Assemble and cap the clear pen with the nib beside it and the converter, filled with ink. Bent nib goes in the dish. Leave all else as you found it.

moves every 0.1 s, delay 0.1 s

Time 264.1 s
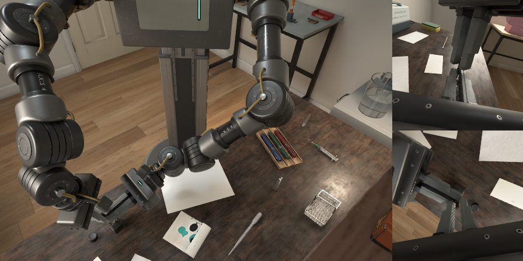C545 R442654324519597517492519402012e414560371 L442659325427526437435500576007e546605374

hold
R500499500500500500497
hold
hold
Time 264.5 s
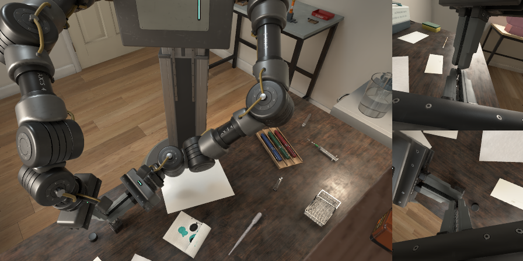C545 R442654324519597517492519402005e414560371 L442659325427526437435500576007e546605374

hold
R500500500501504501500
R501500500504521504500
R501500500508540507500
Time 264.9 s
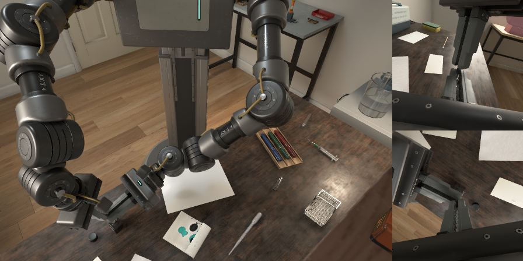C545 R442654324519597517481521404005e414561371 L442659325427526437435499576007e546605374

R501500500510551509500
R500500500510555510500
R500500500510555510500
R500500500510554510500
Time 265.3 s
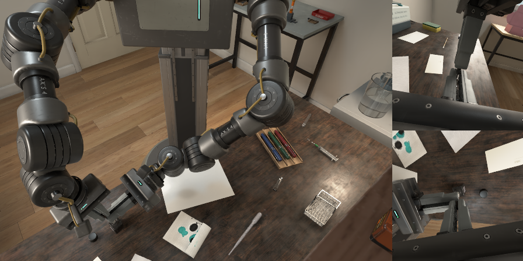C545 R442654325519597517419525447005e416566371 L442659325427526437435500576007e546605374

R500500500511554510500e506504500
R500500500511555510500
R500499500510555510500e497499500
R500500500510555510500e496498500
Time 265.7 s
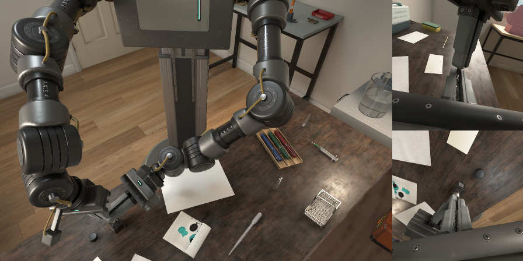C545 R442654325519597518403515521005e418568372 L442659325427526437435499576007e546606374

R500500499510554510500e498496500
R500500500510554510500e500500500
R500500500510554510500e500502500
R500500500510554510500e500501500
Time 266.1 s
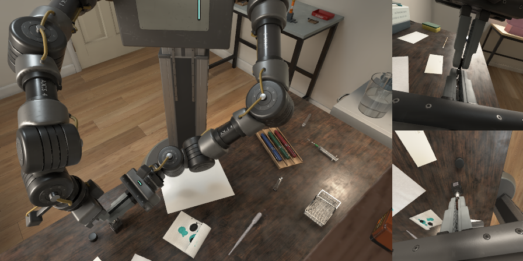C545 R442654325519597517445496583005e417567372 L442659325427525437435500576007e546605374

R500500500511554510500e502499500
R500500500511555510500e502500500
R500500500510554510500e500501500
R500500500510554510500e499501500
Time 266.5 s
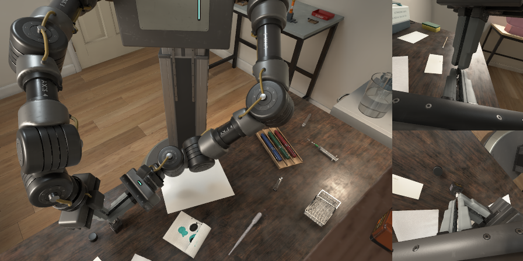C545 R442654325519597517518479596005e418567372 L442659325427526437435499576007e546605374

R500500500510555510500e498500500
R500500500510554510500e499499500
R500500500511554510500e501498500
R500500500511555510500e502500501
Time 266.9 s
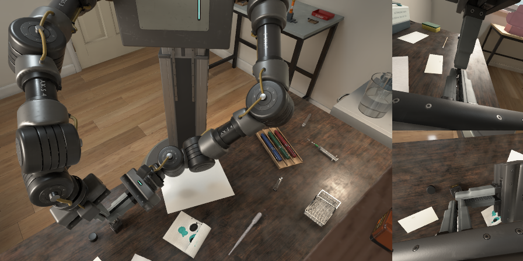C545 R442654325519597517582475552005e418567372 L442659325427526437435499576007e546605374

R500499500510555510500e500501500
R500500500510554510500e500500500
R500500500510554509500e501503499
R500499500510551509500e504503500
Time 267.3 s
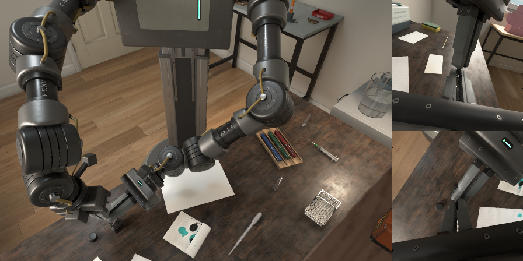C545 R442654324519597517596486477005e418567372 L442659325427525437435500576007e546605374

R501500500506533506500
hold
R500500500500502500500
L500500500500500499500
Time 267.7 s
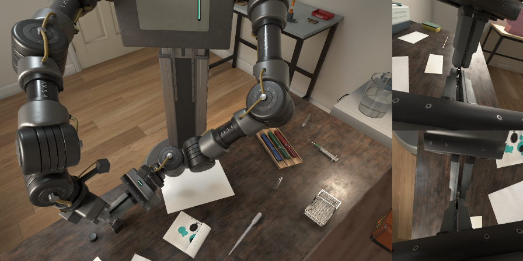C545 R442654324519597517586492449005e418568372 L442659325427525437435500576007e546605374

hold
L500500500
R501499500500500500517
hold
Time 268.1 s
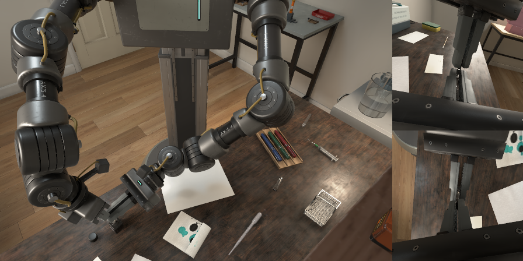C545 R442654324519597517586492449005e418568372 L442659325427526437435500576007e546605374

hold
R500500500
hold
hold
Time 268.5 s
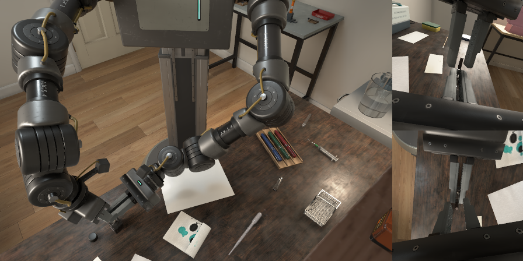C545 R442654324519597517586492449022e418568372 L442659325427526437435500576007e546605374

hold
hold
R498488498
R495475496500499500500
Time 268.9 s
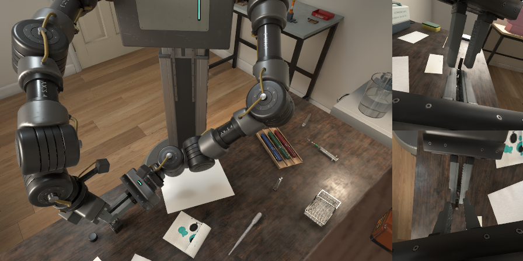C545 R442653324519597517586492449022e418567372 L442659325427526437435500576007e546605374

R493459493496491497500e479465499
R493451495492482495503
R496447500488474493500
R503450506486470492500
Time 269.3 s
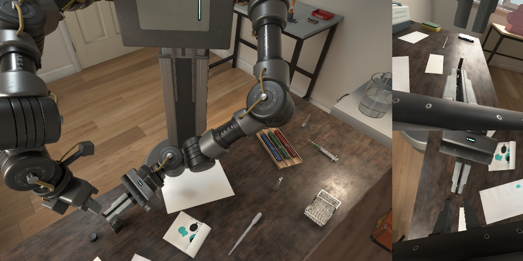C545 R439635322521597512594483470022e406552372 L442659325427526437435500576007e546605374

R507454509485468492500 L500497501
R510458511484468493500 L500495500499500501500
R511462512484468494500e470470514 L501494500497500503500
R511464513483468495500 L501495501496500505500
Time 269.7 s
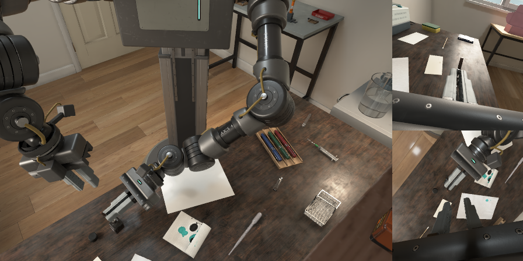C545 R443617326528596501594473519025e391539378 L442657325426524437435500576007e546605374

R510465513483469497500 L502494502495500506500
R511466512482469497500 L502493502494500506500
R512467512481469498500 L502491501495500505500
R513470514481469499500 L501490501497500504500
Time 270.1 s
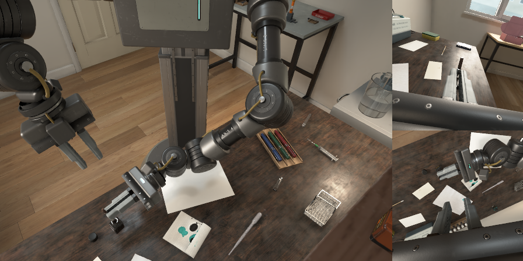C545 R447603331533594489575481564025e382530384 L443654326425514436435500576007e546609376

R514472517481469501500 L500489500498500503500
R516476519480470501500e489482513 L500490500
R520483522479470502500e491485511 L500490499
R521494524479470503500e493491508 L499489500
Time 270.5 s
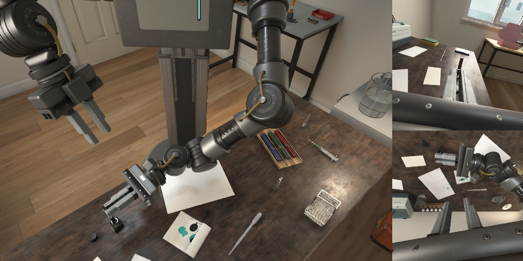C545 R454594339538590478540505591025e377523389 L443650325424511435435500576007e547608375

R521507524479471504500 L499488500
R519518522479472505500 L500486500
R517526519479472506500 L500480499501500500500
R516530517478472507500 L500474499504501502500
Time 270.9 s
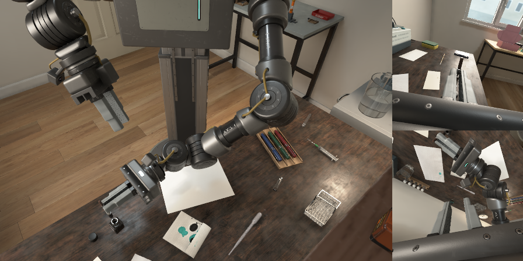C545 R462599348542585468500535594025e376525389 L443644325425511435435500576007e549604373

R517533516477473508500 L504466496514503507500
R518536515476473509500e511523486 L509464492524504511500e529464487
R520538510477474510500e516528483 L515468486530504513500e532463489
R523540505477475510500e518536482 L520477481533504513500e531468493
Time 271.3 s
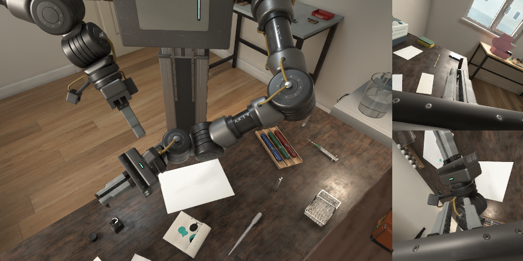C545 R469614353546578458462560570025e380534383 L445631322420518443440470574007e559591368

R525542494478478510500e520542482 L523485478534503512500
R525541483481482509500e520542485 L524489479534501510500
R522533480488489505500 L525493485534500509500
R517525483 L527497492534499508500
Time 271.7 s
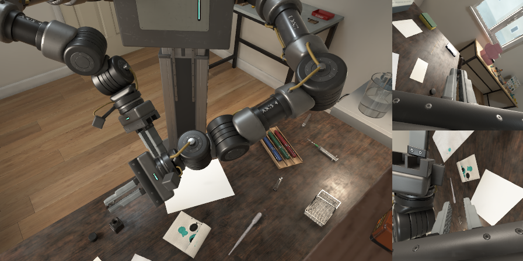C545 R479630348548573451439568541025e389550377 L455626314415530456449431551007e569583367

R512516488 L527502501535499507500
R508512492500500500500 L526505507535498506500
R504506496 L524509513535497505500
L522510516535496503500e516495505
